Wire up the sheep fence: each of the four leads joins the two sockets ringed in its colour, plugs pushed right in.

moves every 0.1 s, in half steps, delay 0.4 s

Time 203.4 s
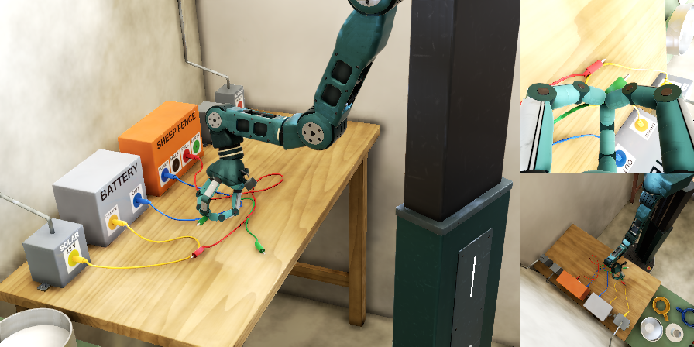C529 R454725602449573455416445506003t500489636i506503633m490506637e526667596

R490466502496536501500
R490466502496538501500
R490464502496538501500
R493464502496538499500
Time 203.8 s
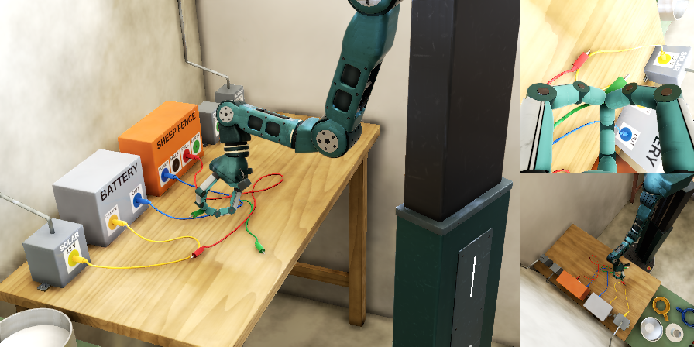C529 R452718602436571471424444533003t500489636i506503633m490506637e534670591

R493462502496536499500
R496464501496536499500
R497466500494536500500
R499472499494532500500
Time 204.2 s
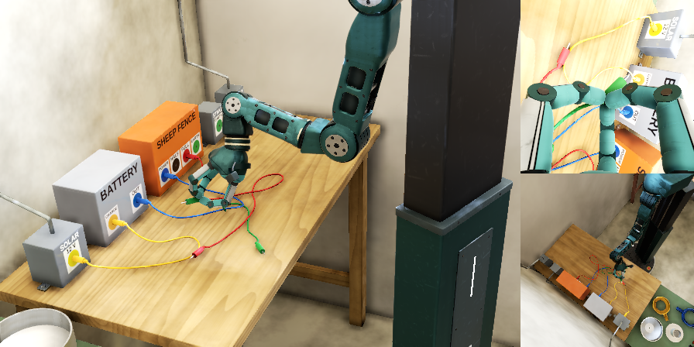C529 R451711603430570486434445551003t500489636i506503633m490506637e537671589

R499478499497524500500
R500488500497514500500
hold
hold
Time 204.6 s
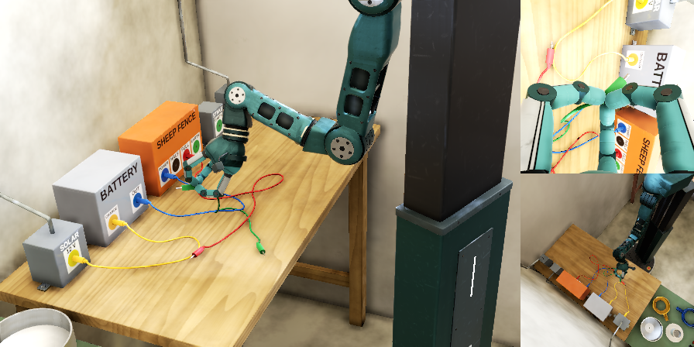C529 R449703603429571503450447568003t500489636i506503633m490506637e539671587

hold
B500500498
B500500492
B500500482
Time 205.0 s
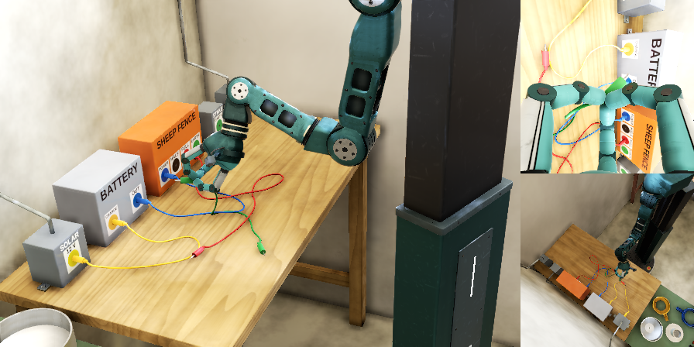C529 R449700603430571510458449575003t500489636i506503633m490506637e540672586

B500500472
R501502501 B500500463
B500500455
R501502501 B500500447
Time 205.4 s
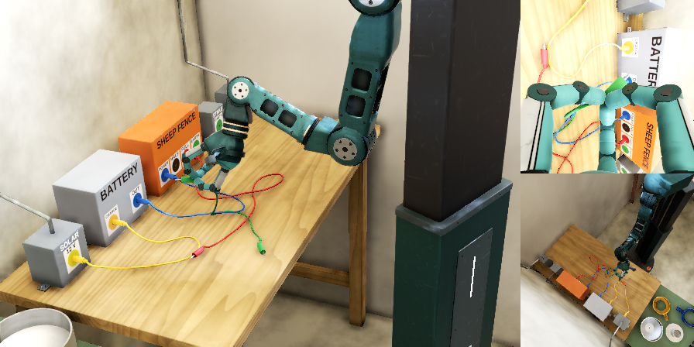C529 R450700606430571511460449576003t500489636i506503633m490506637e540672587

B500500440
B500500434
B500500428
R501502501 B500500423
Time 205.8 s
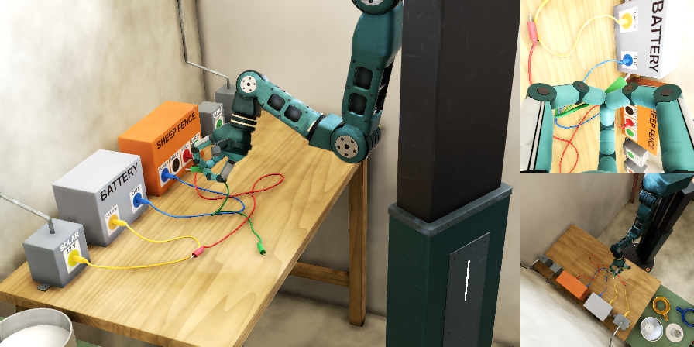C529 R456700620432571520470449580003t500489636i506503633m490506637e543672590

B499500420
B499500417
R500502500 B500500416
B500500415
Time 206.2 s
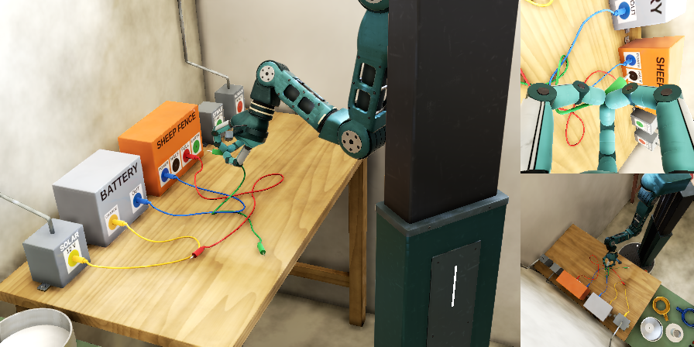C529 R470700642438571533487449585003t500489636i506503633m490506637e548672594

B499500417
B499500418
B500500421
B500500425
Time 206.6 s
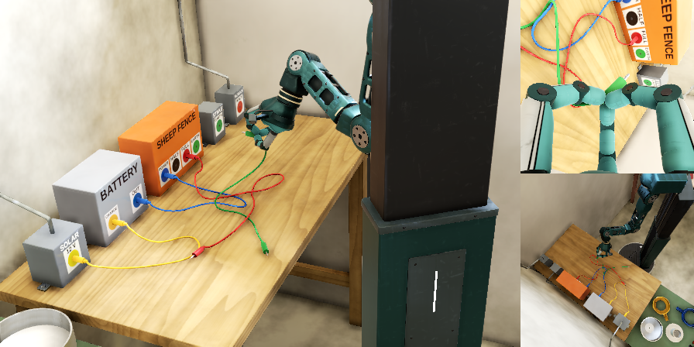C529 R489700661446571546505449586003t500489636i506503633m490506637e554672597

B500500430
B499500436
B499500444
R499502499 B500500451
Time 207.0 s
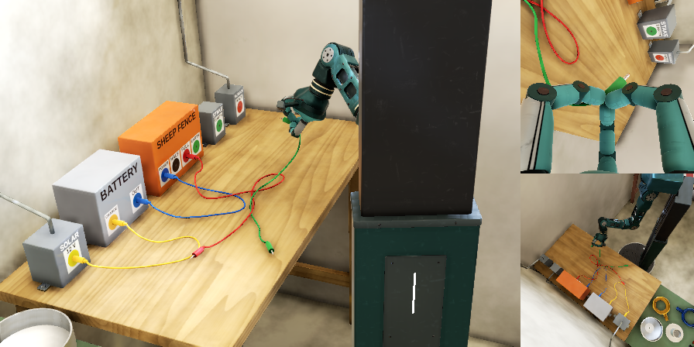C529 R513700676458571557525449582003t500489636i506503633m490506637e562672599

B500500459
B500500467
B500500477
R497502500 B500500486
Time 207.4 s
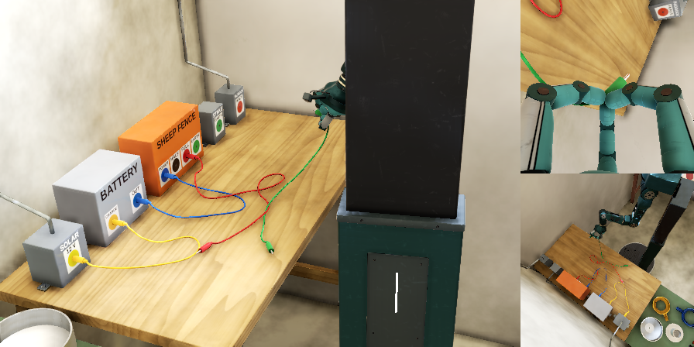C529 R534700684469571563540449576003t500489636i506503633m490506637e568672599

B501500497
B507500507
B519500520
B531501533
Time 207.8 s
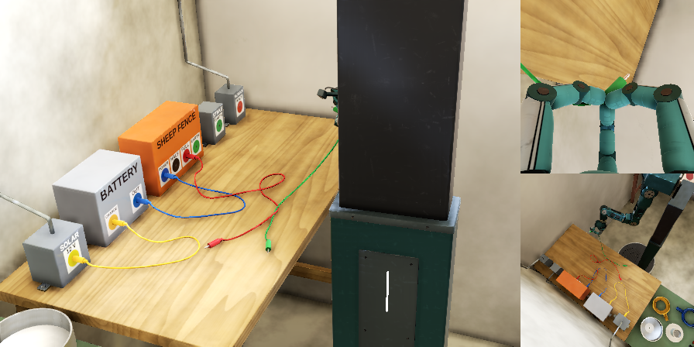C529 R544700686475571566546449572003t500489636i506503633m490506637e571672598

R500506508 B542502546
B552502554
B559503559
B564504566
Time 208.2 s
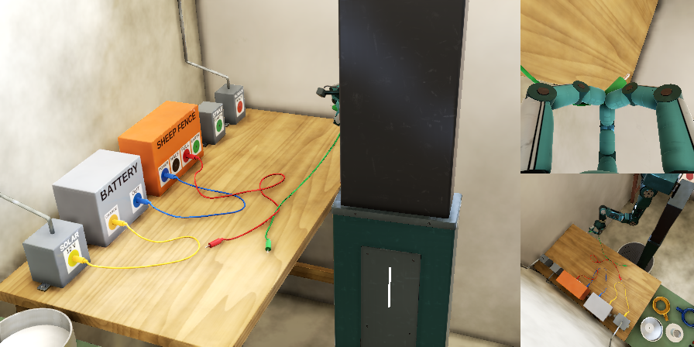C529 R542699689474571566544448573003t500489636i506503633m490506637e572672602

B567505569
B568505568
B565504565
B561504560
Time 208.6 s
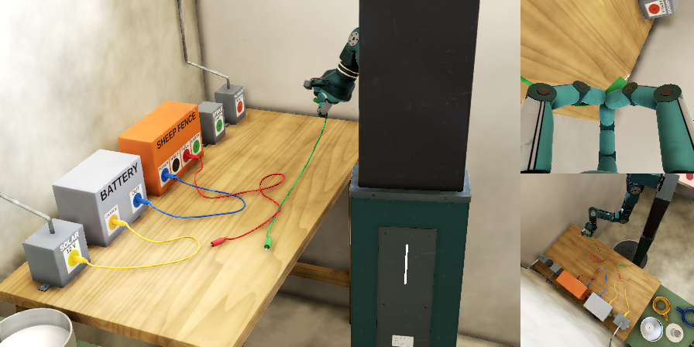C529 R529700706464571560532449580003t500489636i506503633m490506637e573672622

B555503554
B547503545
B536502535
B525501524
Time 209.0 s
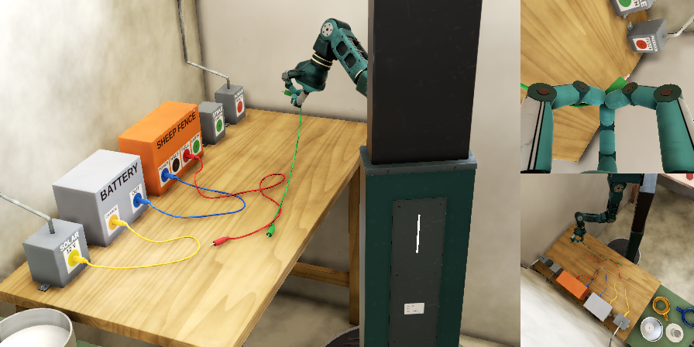C529 R510700724453571552516449584003t500489636i506503633m490506637e569672649

R503500494 B513501511
R504500496
hold
hold
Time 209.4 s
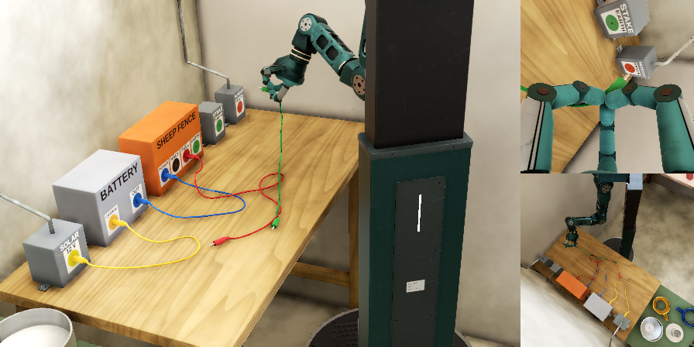C529 R494700734446571545505449586003t500489636i506503633m490506637e562672670

hold
hold
hold
hold
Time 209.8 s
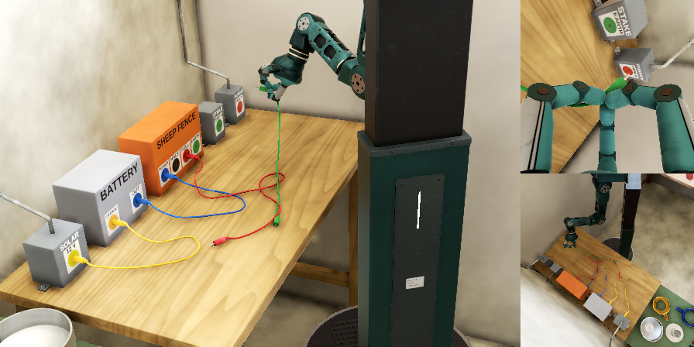C529 R494700734446571545504449586003t500489636i506503633m490506637e561672671

hold
R501502499 B500500500
R500510500e499508501
R499526501e499522501
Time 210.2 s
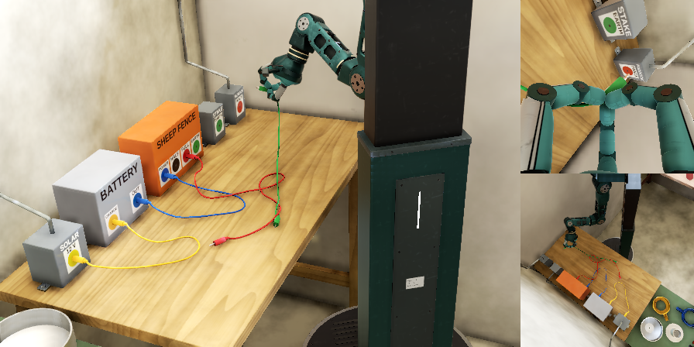C529 R494700734446571545504449586003t500489636i506503633m490506637e561672671

R500540500e500536500
R500550500e501542499
R500554500e501544499
R500552500e500544500
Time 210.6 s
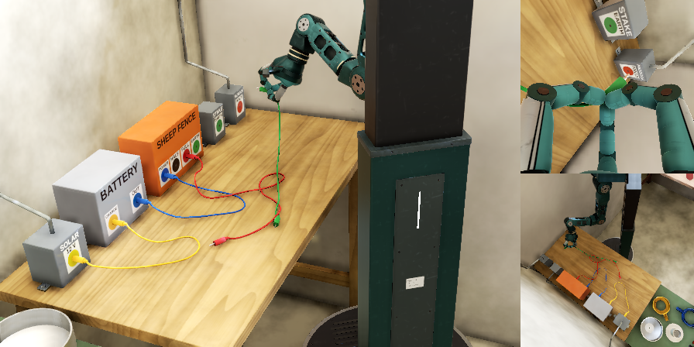C529 R494701734446571545504449586003t500489636i506503633m490506637e561672671

R500546500e500544500
R500542500e499542501
R500542500e499542501
R500544500e499542501
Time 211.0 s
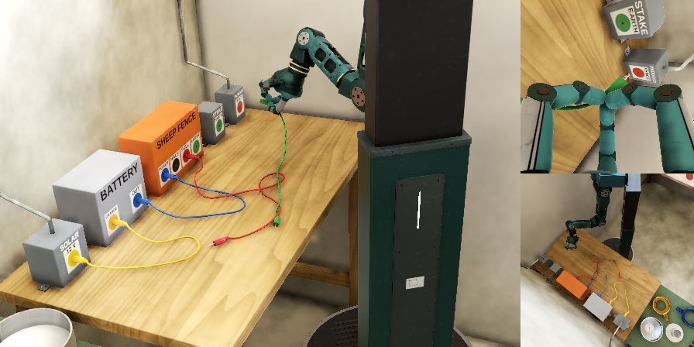C529 R494712734446571545504449586003t500489636i506503633m490506637e562680671

R500544500e499542501
R500542500e499542501
R500540500e499542501
R500530500e496542504
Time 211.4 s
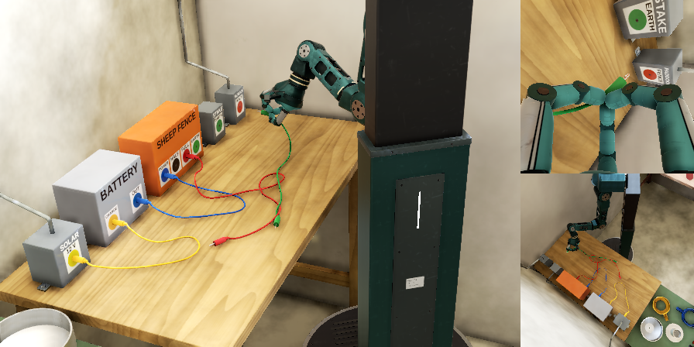C529 R494721734446571545504449586003t500489636i506503633m490506637e562689671

R500516500
hold
hold
hold
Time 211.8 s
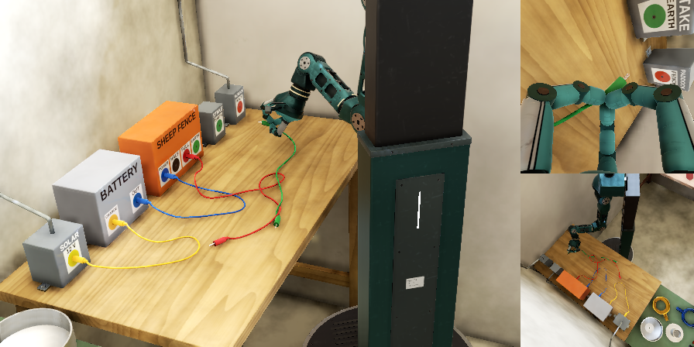C529 R494730734446571545504449586003t500489636i506503633m490506637e562701671

hold
R480502506
R458498515499498499500
R437496522497496497500
R425496525496496496500
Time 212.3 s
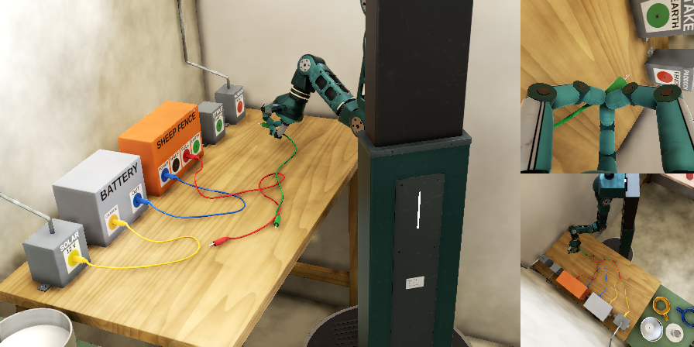C529 R494730734446571545504449586003t500489636i506503633m490506637e561702671

R420504525
R424512524497498497500
R438522518497498497500t500505497i498499500m508496495
R455526515497500497500t500506496i497498499m508495494
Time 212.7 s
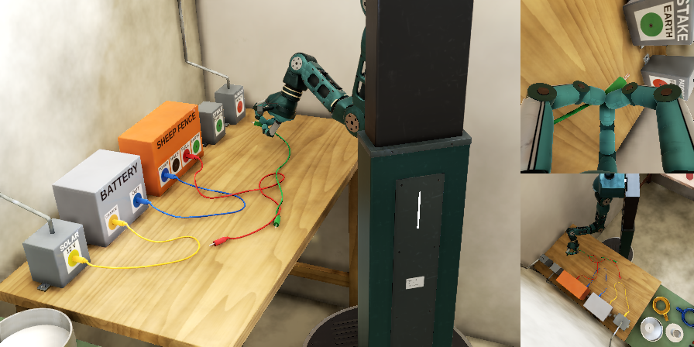C529 R486729737446572544503450586003t500489636i506503633m490506637e556700677

R476520507499500499500
Rt500507496i497498498m509495493
Rt500506496i498499499m508495494
Rt500505497i499500500m507496495
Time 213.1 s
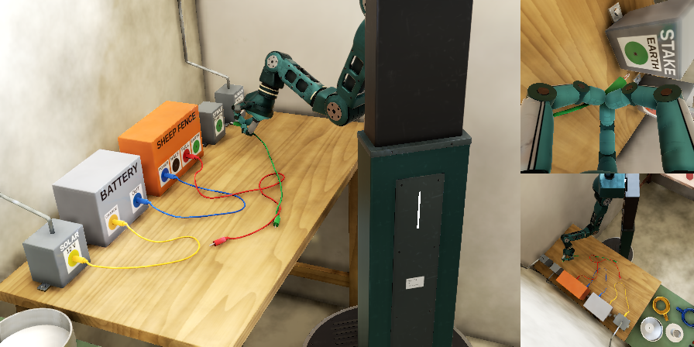C529 R470732742447575541500452588003t500489636i506503633m490506637e544694687

hold
hold
R499504501t500506496i498499499m509495494
R494502503500500497500
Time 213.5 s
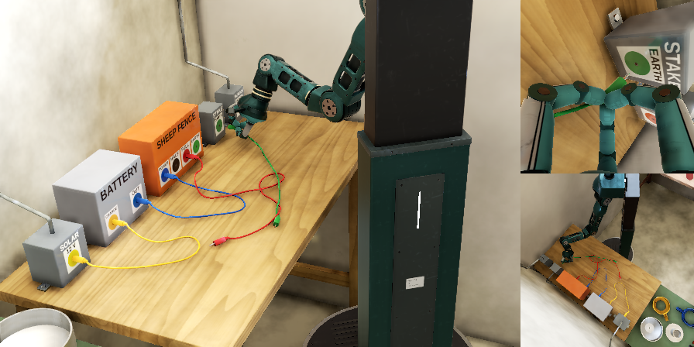C529 R468733742448575541500452588002t500489637i505503633m490506637e543694687

R489502503
R487500504499498496500t500507496i497498498
R487502504499498496500
R489502506500500497500
R490502504
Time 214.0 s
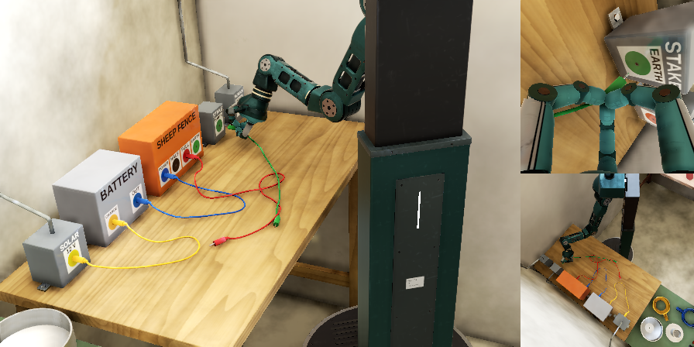C529 R467734742448575541499452588002t500489637i505503633m490506637e542694688

R490500504
R490500504500500503500
R490502504501498504500
R490502504503498506500
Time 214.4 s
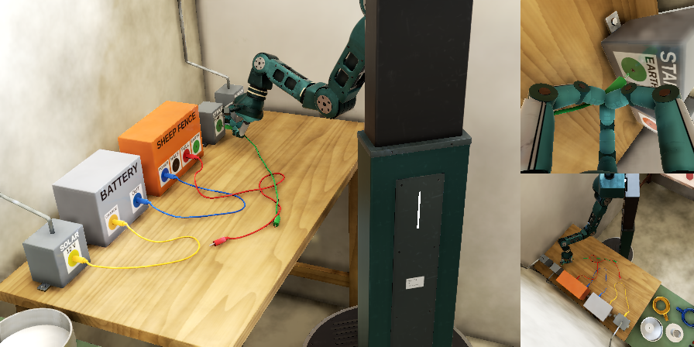C529 R465734744450577540498453588002t500489637i505503633m490506638e539691690

R490500504504498507500
R489498506503498508500t500508495i496498497m511494492
R486498506t500508494i495497496m512493491
R482500507501500504500t500509494i494497496
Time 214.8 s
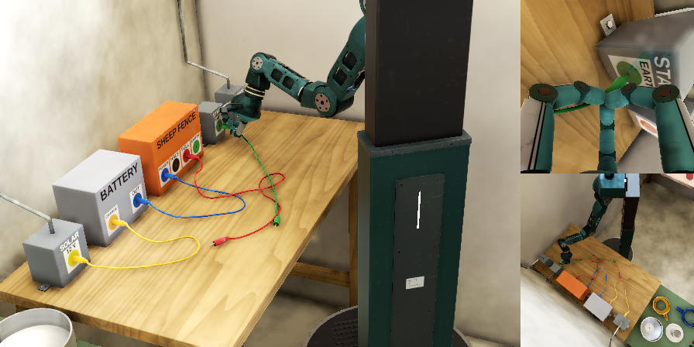C529 R463734744448576540498452588002t500489637i505503633m490506638e539691690

R483500506
R482498507
R479498510
R475498512
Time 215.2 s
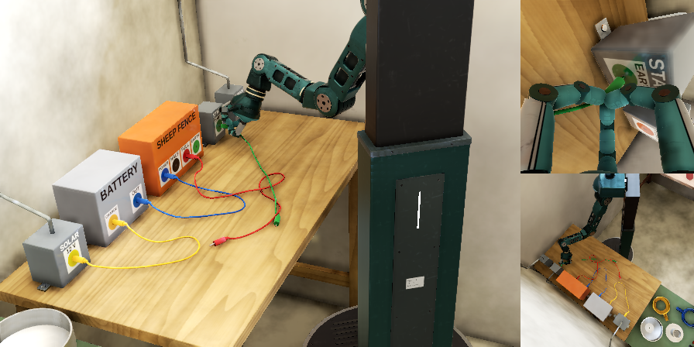C529 R462733745445573541499451587002t500489637i505503633m490506638e539691690

R472498512
R473498513
R473496513503498503500
hold
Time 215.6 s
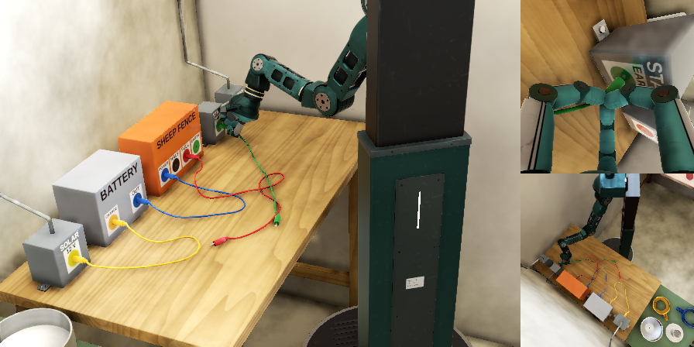C529 R461733745445573541500451587002t500489637i504502633m490506637e538691691

hold
R486500506501500501500i496498496
R499502501500500500500t500505496i500500499m508496494
R503504500t500498499i507504502m499500498
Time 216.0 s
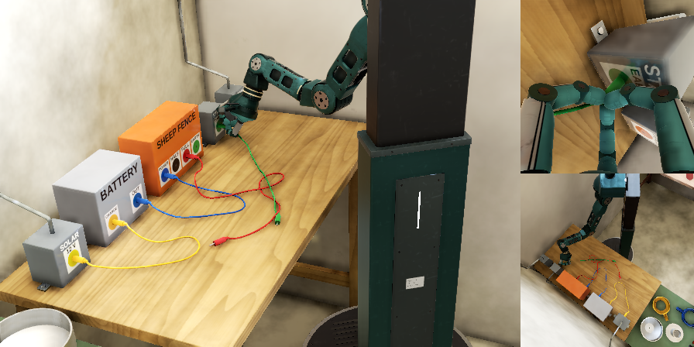C529 R460733746446574540499451587002t500489637i504502633m490506637e537690692

Rt500495499i509505503m496502499
R501502499t500495500i509505503
Rt500495501i506504503
R501502501t500498500i502501501
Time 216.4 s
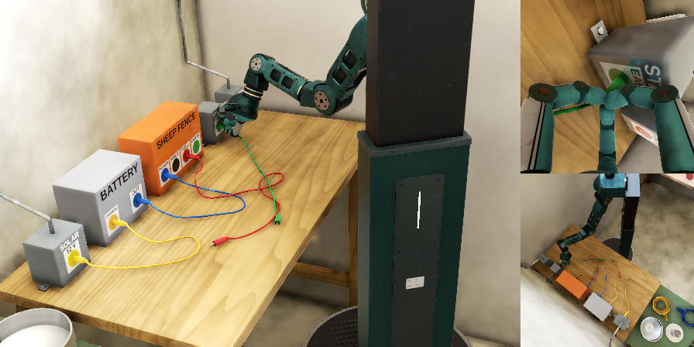C529 R460733746445573541499451587002t500489637i505503633m490506637e538690691

R501502501t500498500i502501500m498501500
R506494497t500496500i504503500m495503500
R514484489t500496500
R532466467500498500500
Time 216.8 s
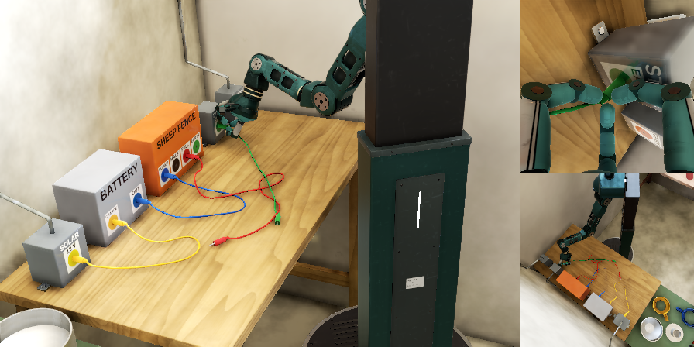C529 R460733745445573540499451587016t500483636i514508636m486508636e538690691

R543456441499492501500
R533470415497486500500
R511490397497482500500
R500504388497478500500
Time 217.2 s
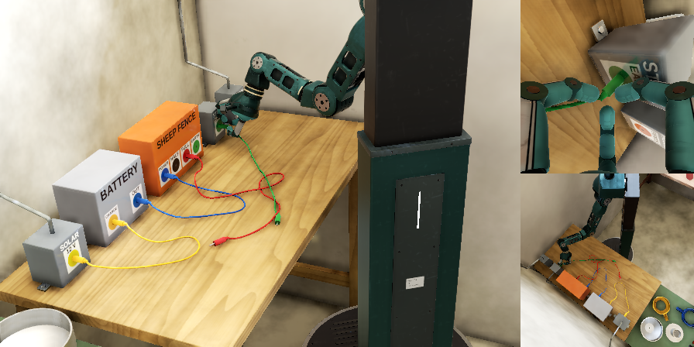C529 R461732745446574540499451587023t500480636i517510636m483510636e539691690

R499510387497476500500
R500512388497476500500
R500512388497476500500
R499514390496476499500
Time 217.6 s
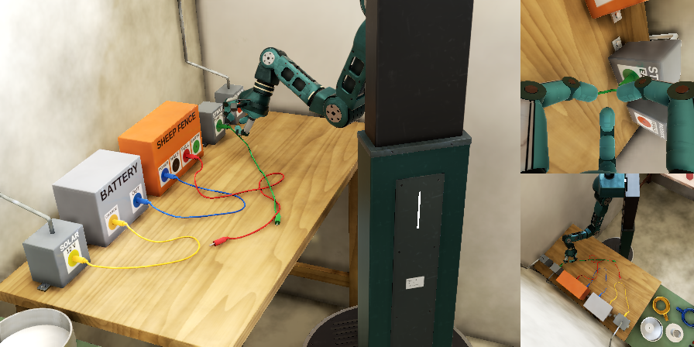C529 R468725728442574535491452587026t500479636i518510636m481511636e546696682

R499516390494474497500
R499516390494474497500
R499514390494474497500
R499512390494474497500
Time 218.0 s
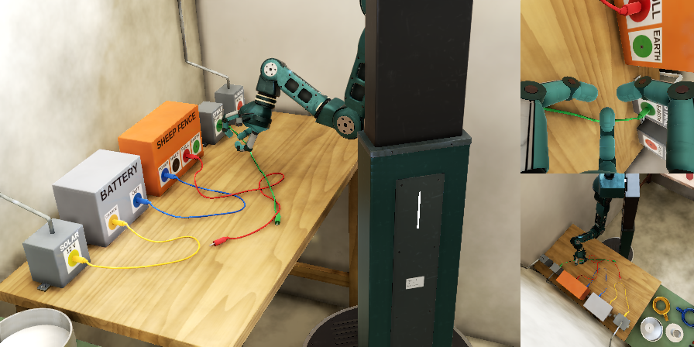C529 R467727701437574522475454585026t500479636i518511636m481511636e552700670

R501512390494474497500
R501510390494474497500
R501508390496474496500
R501504390494472494500
